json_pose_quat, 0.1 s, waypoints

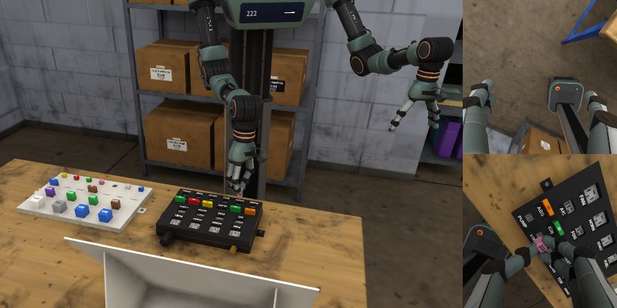R 547 -217 80, 8 -7 -99, 56 -82 10, 1, tips 0 -10 145, 12 11 147, -12 5 145. L 511 353 203, 0 0 -100, 0 -100 0, 126, tips 0 75 145, 12 -74 147, -12 -74 147. Base. Camera 1396 -466 678, -85 22 -48, 24 97 1
{"right": {"position": [0.547, -0.217, 0.080], "rotation": [0.043, 0.954, 0.295, 0.026], "gripper": 0.001, "thumb": [0.000, -0.010, 0.145], "index": [0.012, 0.011, 0.147], "middle": [-0.012, 0.005, 0.145]}, "left": {"position": [0.511, 0.353, 0.203], "rotation": [0.000, 1.000, 0.000, -0.001], "gripper": 0.126, "thumb": [0.000, 0.075, 0.145], "index": [0.012, -0.074, 0.147], "middle": [-0.012, -0.074, 0.147]}, "base": [0.000, 0.000, 0.000]}

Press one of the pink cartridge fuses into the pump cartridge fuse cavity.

{"right": {"position": [0.566, -0.185, 0.064], "rotation": [0.043, 0.954, 0.295, 0.028], "gripper": 0.000, "thumb": [0.000, -0.004, 0.142], "index": [0.012, -0.001, 0.142], "middle": [-0.012, 0.003, 0.144]}}
